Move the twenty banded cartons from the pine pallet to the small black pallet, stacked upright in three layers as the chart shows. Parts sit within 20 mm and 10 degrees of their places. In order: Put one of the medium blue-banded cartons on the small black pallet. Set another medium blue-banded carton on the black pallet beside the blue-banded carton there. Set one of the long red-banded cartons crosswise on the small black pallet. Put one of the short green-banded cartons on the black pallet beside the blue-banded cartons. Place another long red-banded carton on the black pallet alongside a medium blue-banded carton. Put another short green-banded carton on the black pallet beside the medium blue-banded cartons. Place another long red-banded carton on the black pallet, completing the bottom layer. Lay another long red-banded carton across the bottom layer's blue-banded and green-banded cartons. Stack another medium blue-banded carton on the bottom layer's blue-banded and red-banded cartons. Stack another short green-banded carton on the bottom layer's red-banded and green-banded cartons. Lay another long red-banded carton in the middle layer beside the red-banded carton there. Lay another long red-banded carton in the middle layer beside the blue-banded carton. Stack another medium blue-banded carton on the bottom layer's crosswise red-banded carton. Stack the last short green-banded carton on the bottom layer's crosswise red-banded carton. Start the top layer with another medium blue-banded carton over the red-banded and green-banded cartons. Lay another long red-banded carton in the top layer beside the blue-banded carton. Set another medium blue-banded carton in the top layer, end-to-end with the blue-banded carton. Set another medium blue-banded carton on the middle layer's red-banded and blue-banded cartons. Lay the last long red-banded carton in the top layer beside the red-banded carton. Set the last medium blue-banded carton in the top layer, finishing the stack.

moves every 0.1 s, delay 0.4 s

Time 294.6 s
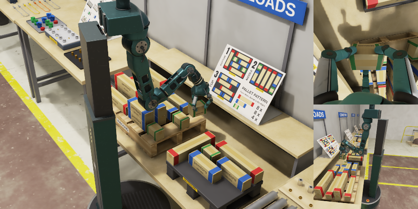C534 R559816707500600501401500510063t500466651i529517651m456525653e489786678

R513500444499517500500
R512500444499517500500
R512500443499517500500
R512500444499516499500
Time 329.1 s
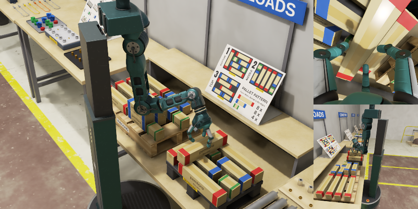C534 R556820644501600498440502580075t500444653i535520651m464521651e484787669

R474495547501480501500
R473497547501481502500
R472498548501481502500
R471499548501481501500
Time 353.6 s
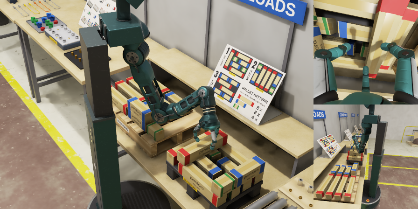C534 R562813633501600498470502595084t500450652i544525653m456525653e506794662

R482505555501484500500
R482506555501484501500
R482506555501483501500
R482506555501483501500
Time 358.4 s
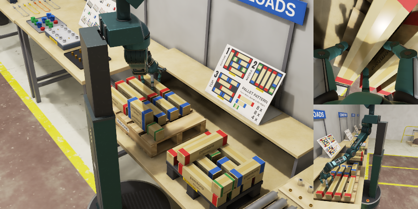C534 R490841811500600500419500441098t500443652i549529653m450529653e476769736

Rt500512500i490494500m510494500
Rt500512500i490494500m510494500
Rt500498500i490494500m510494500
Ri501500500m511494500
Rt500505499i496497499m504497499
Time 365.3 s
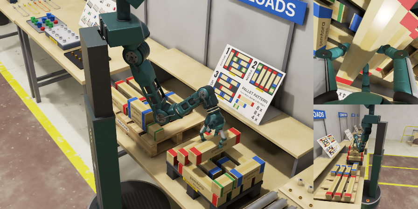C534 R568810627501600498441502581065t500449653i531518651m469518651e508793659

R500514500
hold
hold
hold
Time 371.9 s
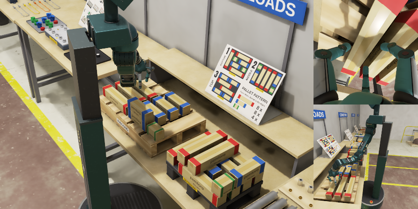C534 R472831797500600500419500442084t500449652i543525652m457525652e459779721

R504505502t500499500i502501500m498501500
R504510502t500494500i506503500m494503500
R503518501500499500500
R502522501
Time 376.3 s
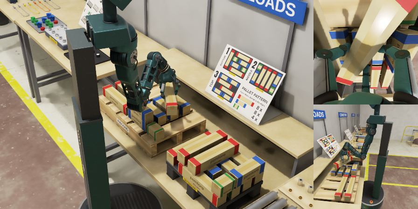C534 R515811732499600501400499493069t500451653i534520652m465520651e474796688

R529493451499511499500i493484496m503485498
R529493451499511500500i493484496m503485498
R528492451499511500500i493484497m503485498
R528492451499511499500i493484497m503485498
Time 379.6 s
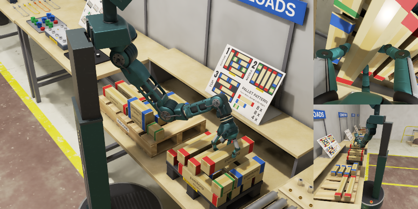C534 R582809609501600499441501581069t500451653i534520651m465520651e514779645

R500517500i492484496m502486498
R500508500i492484496m502486498
Ri492484496m502486498
R499500500i492484496m502486498
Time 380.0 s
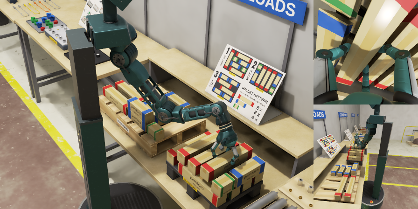C534 R581821609501600499441501581069t500451653i534520651m465520651e511782647

Ri492484496m502486498
Ri492484496m502486498
Rt500501500i509505500m491505500
Rt500501500i510506501m490506501
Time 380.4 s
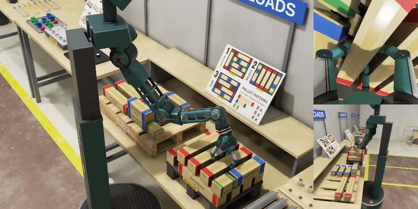C534 R581826609501600499441502581069t500451653i534520651m465520651e510783647

Rt500501500i511506501m489506501
Rt500501500i511506501m490506500
R500501501i505503499m498501499
Ri500500499m502499499
Ri497498499
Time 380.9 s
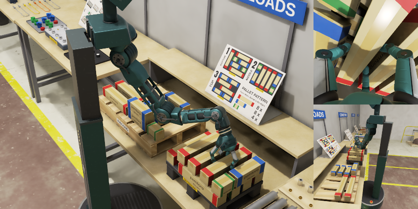C534 R581826609501600499441502581080t500450653i541523652m458525652e510783647

Rt500501500m503498500
Ri498499500
hold
hold
R499499500t500501500
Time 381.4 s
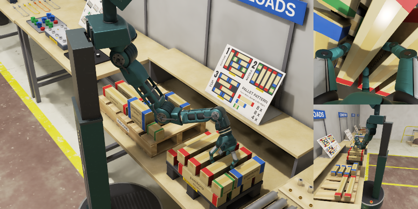C534 R581826609501600499441502581086t500450653i545526651m455526651e510783647

R499494500t500501500e500494500
R500488500t500501500e500487500
R500481501t500501500e500480500
R500476501e500478500
R500471500e501477499
R500473500m500500501e501478499
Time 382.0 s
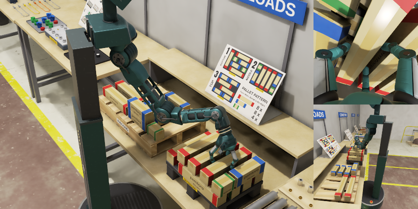C534 R581824609501600499441502581085t500450653i544525651m456525651e510782647

R500477500i500500501e500478499
R500479500e500478500
R500478500e500478500
R500479500e500478500
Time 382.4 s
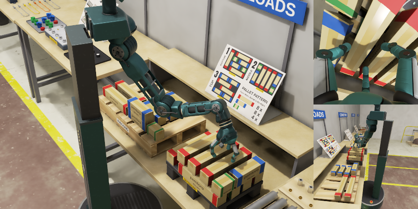C534 R581814609501600499441502581084t500450653i544525651m456525651e510773647

R500478500e500478500
R500478500e500478500
R500479500e500478500
R500478500e500478500
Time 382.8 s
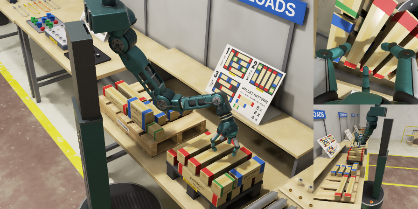C534 R581805609501600499441502581084t500450653i544525652m456525652e510764647

R500479500e500478500
R500478500e500478500
R500480500e500478500
R500485500e499479500
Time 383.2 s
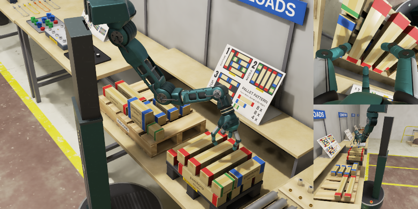C534 R581796609501600499441502581084t500450653i544525652m456525652e510755647

R500492500e499487500
hold
hold
hold
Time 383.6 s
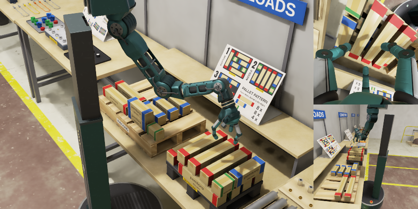C534 R581787609501600499441502581084t500450653i544525652m456525652e510746647

hold
R497500504500498500500
R493501510500495500500
R485503521501491500500
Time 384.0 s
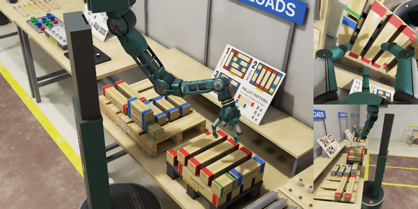C534 R581786609501600499441502581084t500450653i544525652m456525652e510743647

R479505531501488501500
R473507541500486501500
R470508546500486501500
R467509548501486501500
R467508547501486501500
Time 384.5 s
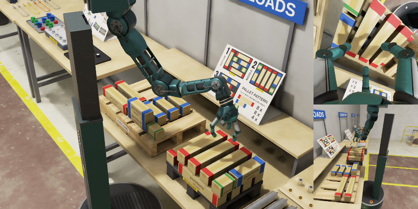C534 R579787613501600499436501577084t500450653i544525652m456525652e506746649

R467508547501486501500
R467508547500487500500
R467508547500487500500
R467508547501487501500
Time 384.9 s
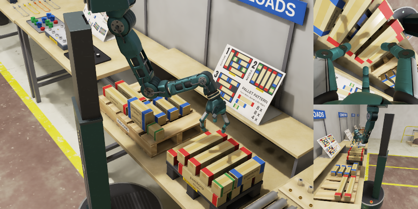C534 R567790631500600499422501563084t500450653i544525652m456525652e492754658

R466508547501487501500
R466507546501487501500
R466507546500486501500
R465507546500486501500
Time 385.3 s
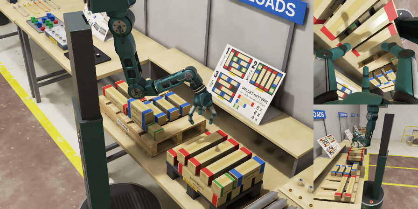C534 R553793651501600499411501546084t500450653i544525652m456525652e475759665

R465508545501486501500
R464508545501486501500
R463508544501486501500
R463508543500485502500
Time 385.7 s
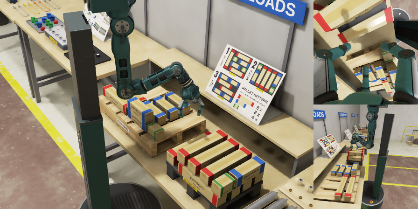C534 R539796670500600499404500528084t500450653i544525652m456525652e461760665

R461509541500485502500
R458510540500485502500
R455511536501484501500
R453512532501483501500
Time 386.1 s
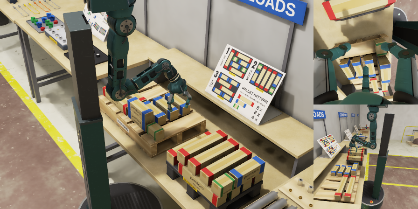C534 R524799689500600498400500508084t500450653i544525652m456525652e452759659

R451514528502482501500
R450515525503482501500
R450516523503481501500
R453517520502482501500
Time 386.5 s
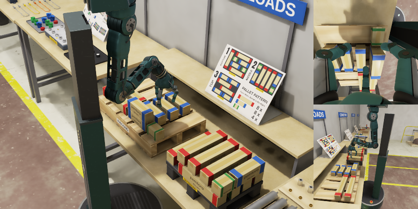C534 R507803705499600497401498486084t500450653i544525652m456525652e452758652

R461518515501484501500
R470516512501486501500
R481513508501490501500
R489509504501494501500
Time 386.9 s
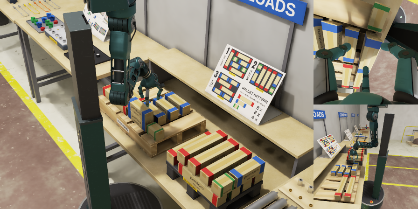C534 R487809715500600499408499461084t500450653i544525652m456525652e458757645

R495505501
hold
hold
hold
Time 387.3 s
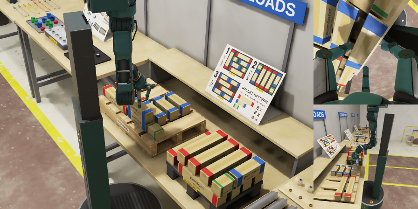C534 R474815720500600499418500443084t500450653i544525652m456525652e464757645

R500505501t500494499i504502500m496502500
R500510501t500492499i506504500m494504500
R500515501t500493500
R500518500
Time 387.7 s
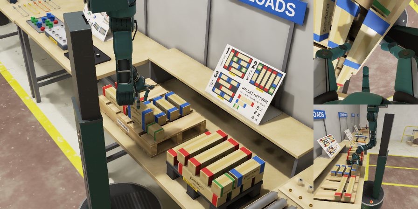C534 R472817721499600500419500441084t500450653i544525652m456525652e464757645

R501516500
R501511500
R500505500
hold
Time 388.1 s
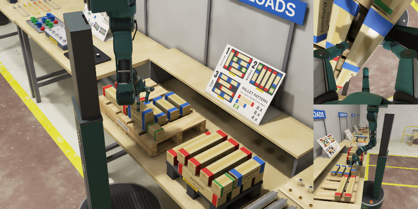C534 R472821721499600500419499441097t500443652i549528652m451528652e464757645

hold
R500500500
Rt500503500i498499500m503498500
Rt500508500i493496500m508495500
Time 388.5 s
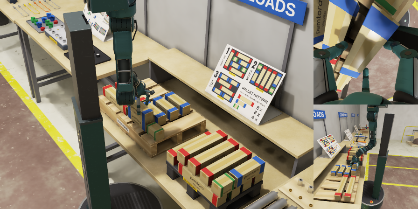C534 R472825721499600500419499441099t500442653i550529652m450529652e464757645

Rt500512500i490494500m511494500
Rt500511500i490494500m511494500
Rt500511500i490494500m510494500
Rt500499499i490494500m510494500
Rt500504499i496498500m504498500
Rt500512497i489494497m511493497
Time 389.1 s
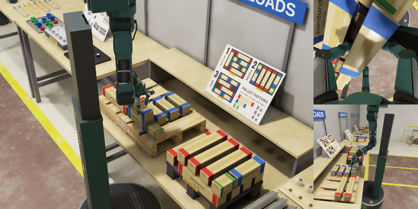C534 R472825721499600500419500441081t500451653i543525652m458524652e464757645

Rt500522496i484490495m516490495
Rt500523495i482489494m518489494
R500499500t500525495i482488494m518488494
R501493500500501500500t500523495i484489495m516489495
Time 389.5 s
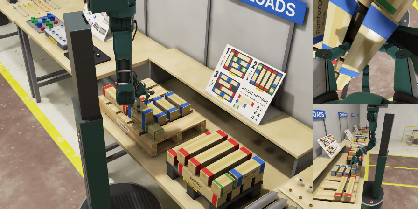C534 R472825721499600500419500441073t500450653i537521653m463521653e464757645

R503487499500503500500i486489495m515489495
R509484497500507500500i487489495m514489495
R516483494500513500500i483490494m518490494
R523483491500517500500
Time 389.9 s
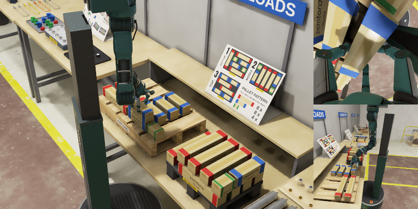C534 R472825721499600500419499441066t500451652i533519651m467519651e464757645

R528484489500519499500
R532486486499520499500
R534487484499520499500
R536487483500520499500
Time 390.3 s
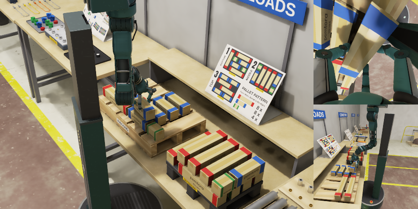C534 R477819719499600500412499453065t500451652i532518651m468518651e463757645

R536488481500520499500
R536489479499520499500i486491495m515491494
R536490477499521499500
R537491474499521499500
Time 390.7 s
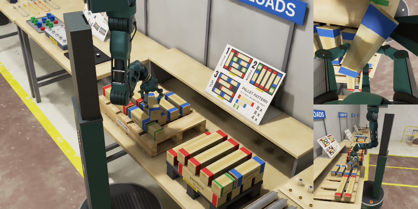C534 R490813713499600500402499480064t500450652i531518651m469518651e458757645

R536491470499520500500
R534492465499520500500i486490495m514490495
R532492461500520499500i486490495m514490495
R529493456499520498500
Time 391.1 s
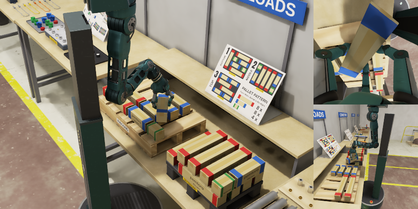C534 R505809704499600500400499509064t500450652i531518651m470518651e453758650

R527494453499520498500
R524496451499520499500
R521497451499520499500
R519498452499520498500
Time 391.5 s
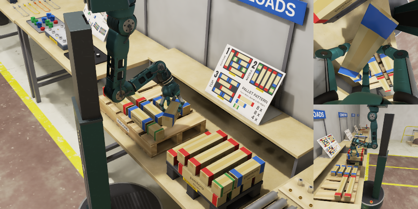C534 R519806689498600500407498537064t500450652i531518651m470518651e451758656

R517500456499519498500
R513503463498516499500
R509504472498513499500
R506504482498510499500
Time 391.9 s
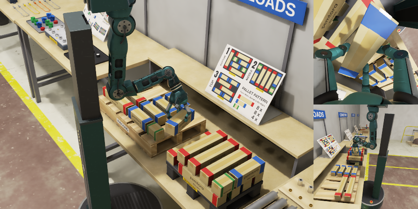C534 R528805668499600500422499562064t500450652i531518651m470518651e451759662

R504503490499507499500
R502502496
hold
hold
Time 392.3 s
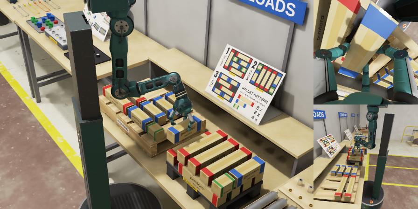C534 R533806654500600500437501578064t500450652i531518651m470517651e456760665

hold
R500505501
R500512501
R500521501
R500527500
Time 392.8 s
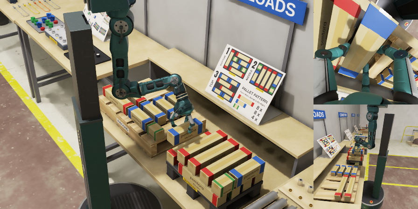C534 R533807653501600499441501581064t500450652i531518651m470518651e457760665

R500530500
R500528500500500500500
R500521500
R500514500
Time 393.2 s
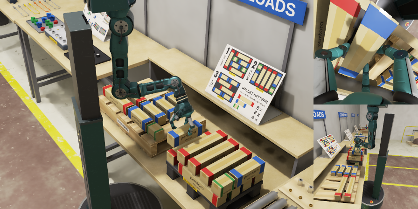C534 R534812653501600499441501581064t500450652i531518651m470517651e457760665

R500506500
hold
hold
hold
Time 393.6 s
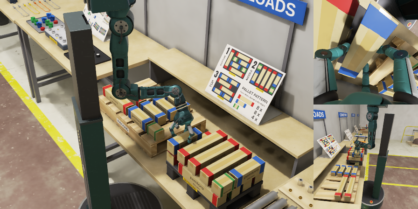C534 R534824653500600499441501581064t500450652i531518651m470517651e457760665

hold
Rt500501500i507504500m493504500
Rt500501500
Rt500501500i507504500m492504500
Ri508505500m492505500
Ri508505500m492505500
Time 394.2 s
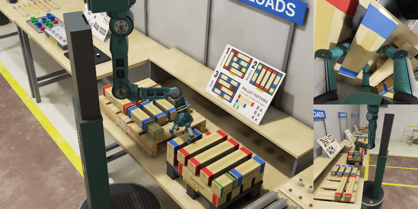C534 R534826653501600499441501581064t500450652i531518651m470518651e457760665

R499501500t500501500i503502500m498501500
Ri499499500m501499500
Rm503498500
Ri497498500
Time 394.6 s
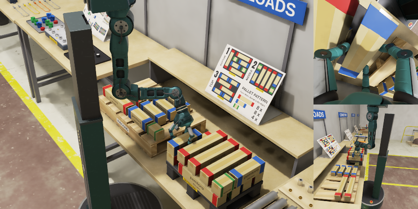C534 R534825653501600499441501581078t500448652i539523651m461523651e457760665

Rt500501500
Rm501499500
hold
R500499501t500501500
R500493501t500501500
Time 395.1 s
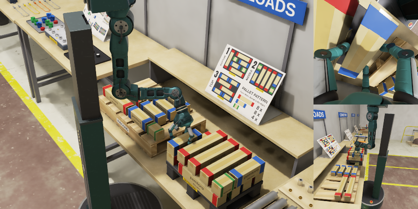C534 R534826653501600499441501580078t500448653i539523651m461523651e457760665

R500486501t500501500
R497478506499498500500t500501500
R493475515498495500500t500501500
R485482530499491501500t500499500
R478493542499488502500t500499500i500500501m500500501
R474504548500488502500
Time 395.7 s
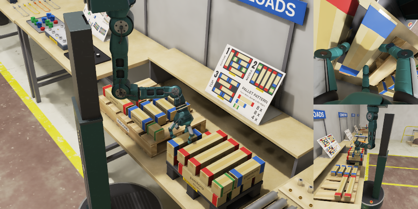C534 R534823653501600499441501581078t500448653i539522651m461522651e457760665

R472511548500488503500
R470517546500488503500
R468520543500488503500
R466522538501487502500
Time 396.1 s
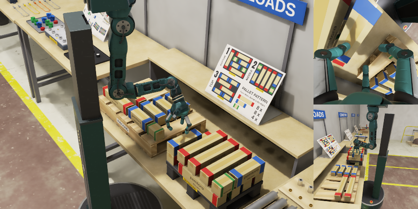C534 R528816664500600497432503573078t500448653i539522651m461522651e452759663

R465523532502486502500
R469522523503487500500
R475518515504489499500
R483513507504492499500
